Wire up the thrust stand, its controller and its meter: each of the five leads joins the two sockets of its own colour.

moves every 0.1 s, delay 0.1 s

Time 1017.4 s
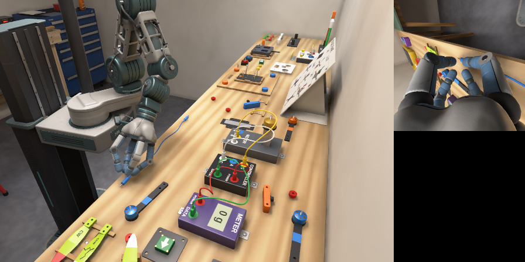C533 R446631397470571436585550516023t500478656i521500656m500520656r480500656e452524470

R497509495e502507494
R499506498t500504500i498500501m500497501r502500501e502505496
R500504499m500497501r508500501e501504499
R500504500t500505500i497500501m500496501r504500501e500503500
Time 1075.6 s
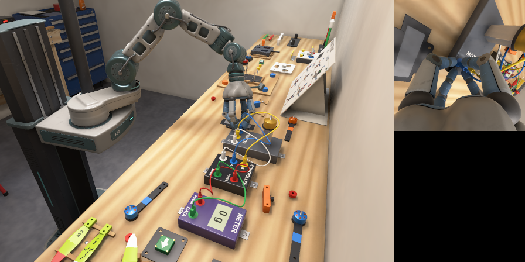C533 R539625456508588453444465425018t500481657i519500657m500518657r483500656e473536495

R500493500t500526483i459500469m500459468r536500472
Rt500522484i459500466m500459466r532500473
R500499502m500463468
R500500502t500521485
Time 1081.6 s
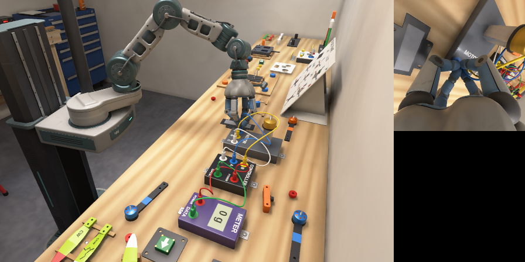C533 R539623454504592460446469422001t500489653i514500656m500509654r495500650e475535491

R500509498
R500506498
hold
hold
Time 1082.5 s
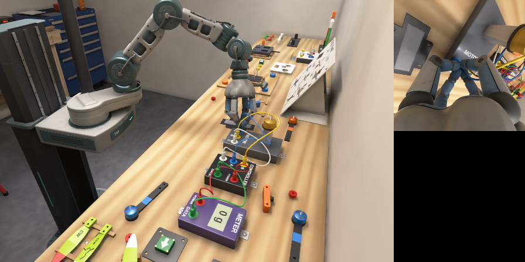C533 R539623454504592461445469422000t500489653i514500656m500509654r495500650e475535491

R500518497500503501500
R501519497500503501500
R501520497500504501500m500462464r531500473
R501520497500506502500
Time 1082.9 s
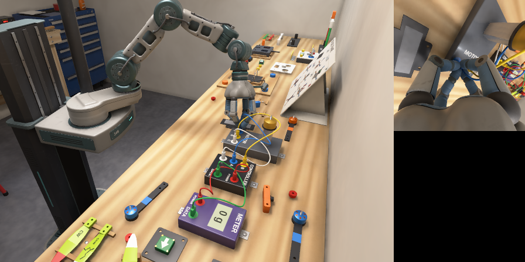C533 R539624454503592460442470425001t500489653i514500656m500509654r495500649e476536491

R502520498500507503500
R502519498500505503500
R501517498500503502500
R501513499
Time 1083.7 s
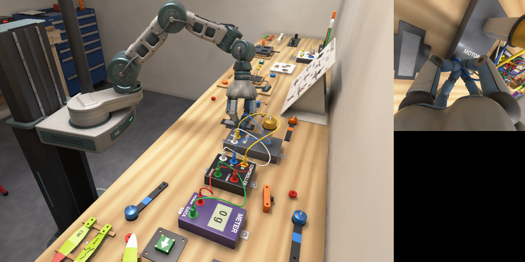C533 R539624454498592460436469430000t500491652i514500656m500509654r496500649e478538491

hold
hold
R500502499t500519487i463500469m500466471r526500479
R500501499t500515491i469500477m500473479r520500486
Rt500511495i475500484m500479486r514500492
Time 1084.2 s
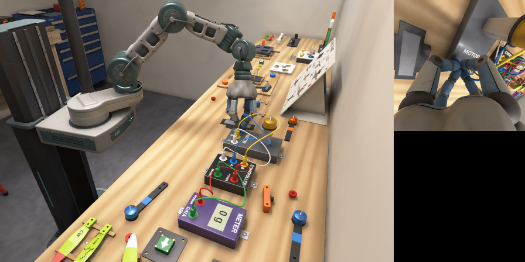C533 R539624454498592461436468430000t500491652i514500656m500509654r496500650e478538491

R500500499t500507497i479500487m500482489r510500495
R500499499t500505498i483500490m500487492r506500497
Rt500503499i486500492m500490494r503500499
Rt500501500i489500494m500493496r500500501
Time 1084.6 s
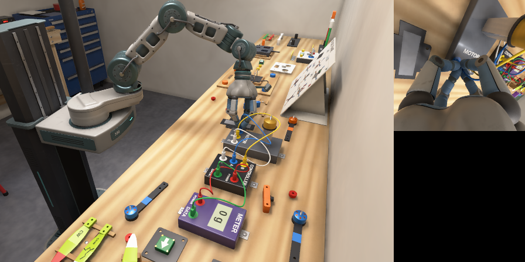C533 R539624454498592461436468430001t500490653i514500656m500510655r495500651e478538491

Rt500501500i490500495r499500501
R500500500m500493496
Ri490500495m500493496
Rt500501500m500494497
Rt500498501i494500497m500498498r496500502
Rt500494502i501500499m500505500r490500504
Rt500491503i505500501m500509502r486500506
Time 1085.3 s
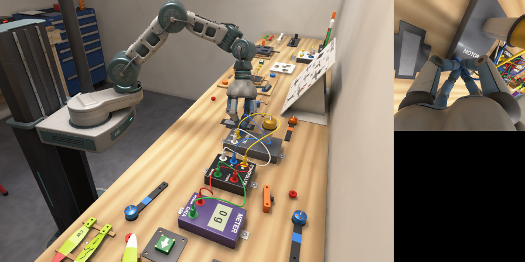C533 R540623454498592460436468430003t500489654i515500657m500511655r494500652e478538491

Rt500492503i506500501m500510502r487500505
R500500500i506500501m500507502r492500503
Ri503500501
Ri501500500
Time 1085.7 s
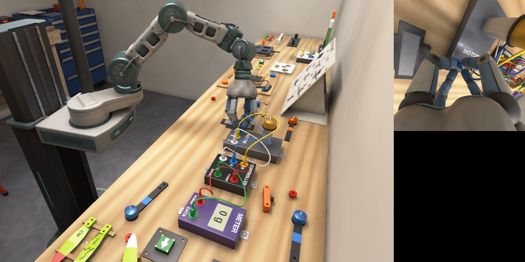C533 R540623454498592460436468430022t500479658i520500657m500520657r480500657e478538491

hold
R500499501
R500498502r499500500
R500495504
R500492506i501500500
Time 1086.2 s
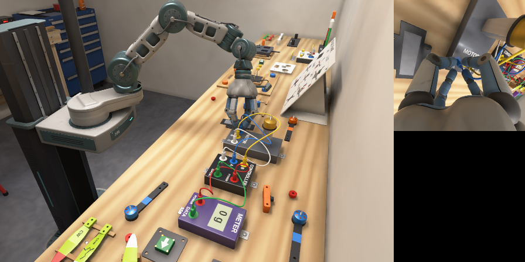C533 R540622455498592460436468430023t500479658i521500657m500521657r479500658e478538491

R499489509
R499487512t500495500i505500500m500505500r496500500
R500481515500498500500
R499475517500495500500t500495499i505500500m500505500r495500500
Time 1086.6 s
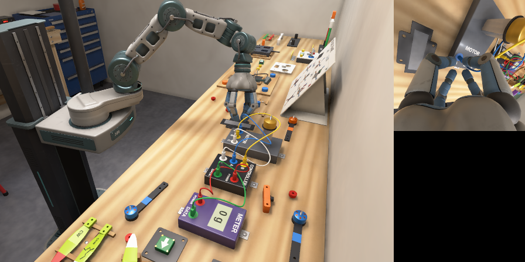C533 R539617459498592460436468430027t500477658i523500657m500523657r477500658e477537493

R494471518500493500500t500495500i505500500m500505500r495500500
R487470518500490500500r496500500
R476471516500486501500e462480510
R466473512500482501500t500498500i503500500m500503500r497500500
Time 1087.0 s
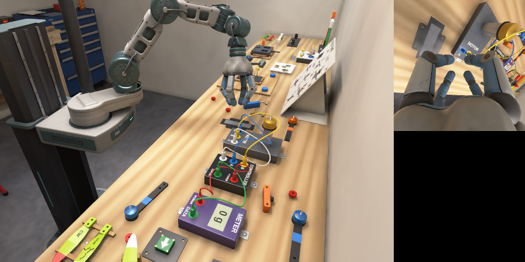C533 R534604468505592461449469420039t500471658i529500657m500529657r471500658e466529498

R459478507500481500500
R457483502500481500500
R465489500500485501500
R476493500500490501500
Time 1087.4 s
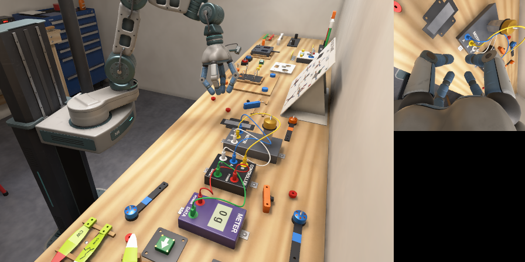C533 R519596470515592463470469410042t500470658i531500657m500531657r469500658e445521498

R489497499
R497499500500499501500
hold
hold
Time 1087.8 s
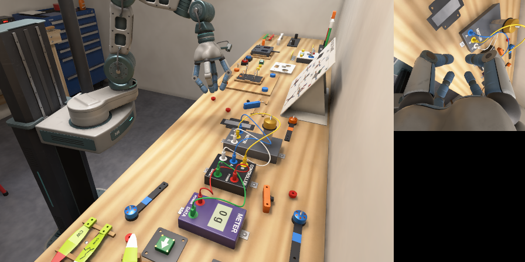C533 R514595470517592464476468408042t500470658i531500657m500531657r469500658e437519498

R500500499
hold
hold
R500500500
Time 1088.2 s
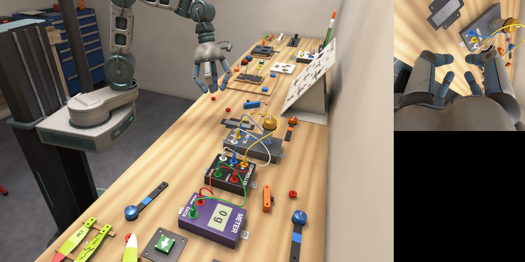C533 R515595470516592464476468408042t500470658i531500657m500531657r469500658e437519498

hold
hold
hold
hold
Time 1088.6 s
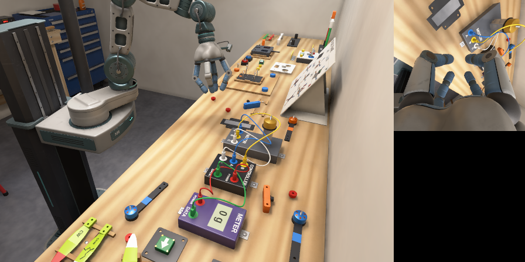C533 R514595470516592464476468408042t500470658i531500657m500531657r469500658e437519498

hold
hold
hold
hold
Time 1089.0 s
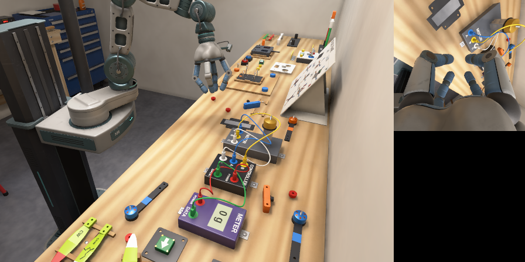C533 R514595470516592464476468408042t500470658i531500657m500531657r469500658e437519498

done
